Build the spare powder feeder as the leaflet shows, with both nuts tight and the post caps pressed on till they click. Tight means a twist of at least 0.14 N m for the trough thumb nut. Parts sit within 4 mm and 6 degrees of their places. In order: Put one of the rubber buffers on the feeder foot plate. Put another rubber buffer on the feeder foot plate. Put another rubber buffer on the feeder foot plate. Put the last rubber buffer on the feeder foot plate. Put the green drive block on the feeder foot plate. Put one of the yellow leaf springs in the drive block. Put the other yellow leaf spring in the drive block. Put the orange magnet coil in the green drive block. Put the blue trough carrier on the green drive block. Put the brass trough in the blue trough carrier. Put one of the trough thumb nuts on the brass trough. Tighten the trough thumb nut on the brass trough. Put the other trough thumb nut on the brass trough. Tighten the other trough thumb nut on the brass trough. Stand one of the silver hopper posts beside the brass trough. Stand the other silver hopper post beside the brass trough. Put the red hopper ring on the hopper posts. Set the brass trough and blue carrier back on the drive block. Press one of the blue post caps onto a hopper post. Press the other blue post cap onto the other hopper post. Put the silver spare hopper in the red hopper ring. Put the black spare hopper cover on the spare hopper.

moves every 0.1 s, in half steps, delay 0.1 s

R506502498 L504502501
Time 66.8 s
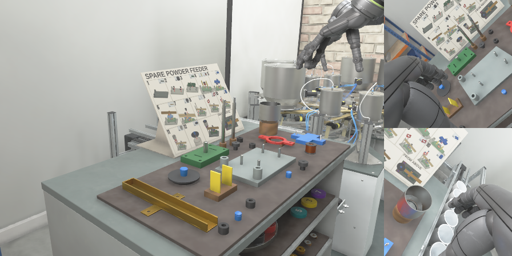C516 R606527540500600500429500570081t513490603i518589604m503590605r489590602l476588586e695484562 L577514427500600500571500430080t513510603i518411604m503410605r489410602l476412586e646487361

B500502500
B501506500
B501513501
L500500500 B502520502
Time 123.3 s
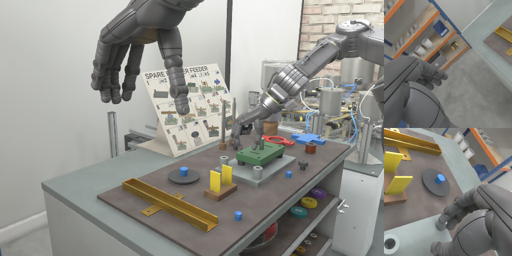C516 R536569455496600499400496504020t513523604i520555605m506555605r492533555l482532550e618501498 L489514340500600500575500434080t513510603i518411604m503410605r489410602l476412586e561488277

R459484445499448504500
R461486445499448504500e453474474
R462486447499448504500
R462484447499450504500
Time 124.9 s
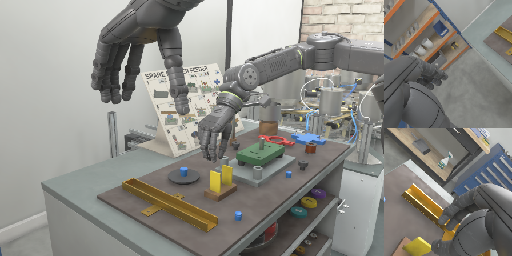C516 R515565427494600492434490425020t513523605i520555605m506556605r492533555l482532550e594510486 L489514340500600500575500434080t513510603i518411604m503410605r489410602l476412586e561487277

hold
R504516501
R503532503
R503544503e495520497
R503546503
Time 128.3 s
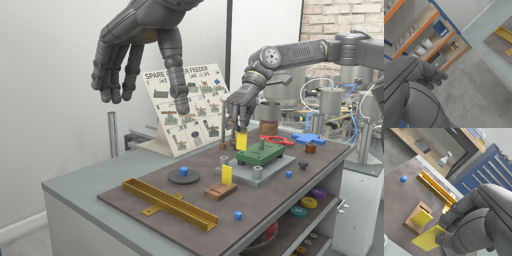C516 R537556457493599493434490425000t512532604i520544606m505545605r492533549l483532544e624509501 L489514340500600500575500434080t513510603i518411604m503410605r489410602l476412586e561488277

R572514589
R549524563
R529530535
R513532515
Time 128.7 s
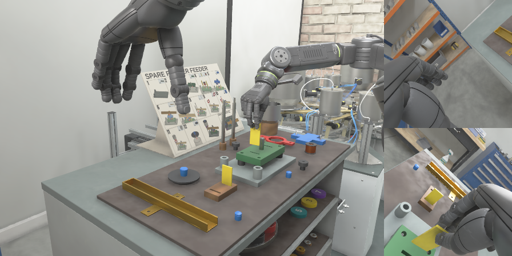C516 R546559469493599492434489425000t512532604i520544606m505545605r491534548l482533544e635512503 L489514340500600500575500434080t513510603i518411604m503410605r489410602l476412586e561487277

R506528505t502513495r500501499l500501499
hold
hold
hold
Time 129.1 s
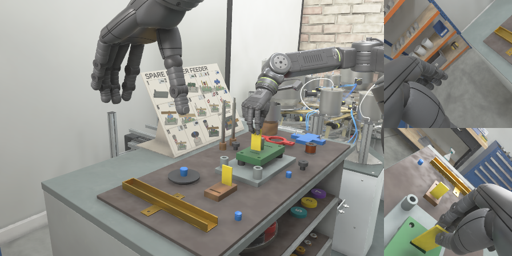C516 R546563469494600492434490425000t512532604i520544606m505545605r492535547l482534543e635514503 L489514340500600500575500434080t513510603i518411604m503410605r489410602l476412586e561487277

R502500499
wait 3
R502500499502510501500
R501504498504516505500
R501504498504516505500
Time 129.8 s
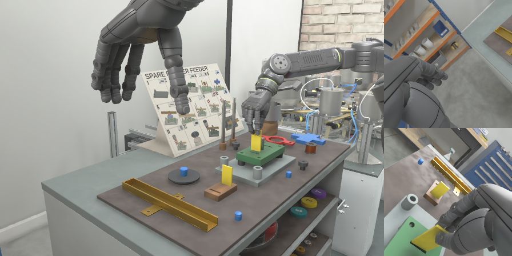C516 R546563469493600493433490427000t512532604i520544606m505545605r492535547l482534543e636514503 L489514340500600500575500434080t513510603i518411604m503410605r489410602l476412586e561487277

R501506498501510504500
R502508499
R502512501
R502514501e500500500
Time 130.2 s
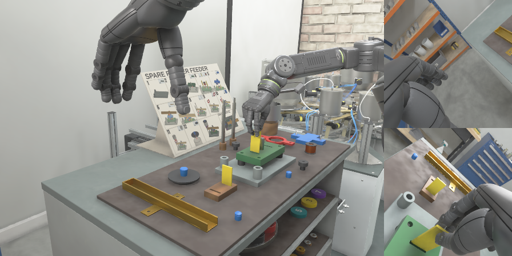C516 R546564469491599495429490431000t512532604i520544606m505545605r492535547l482534543e637514503 L489514340500600500575500434080t513510603i518411604m503410605r489410602l476412586e561487277

R502514499
R502514499
R502514499
R502512499
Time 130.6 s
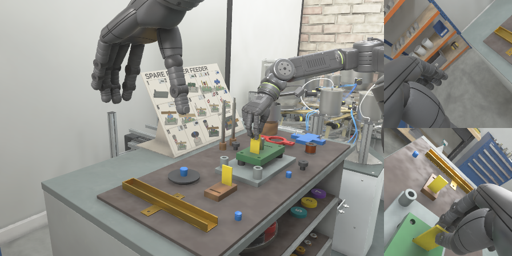C516 R546567469491599495429490431000t512532604i520544606m505545605r492535547l482534543e636514503 L489514340500600500575500434080t513510603i518411604m503410605r489410602l476412586e561487277

R502510499
hold
hold
hold
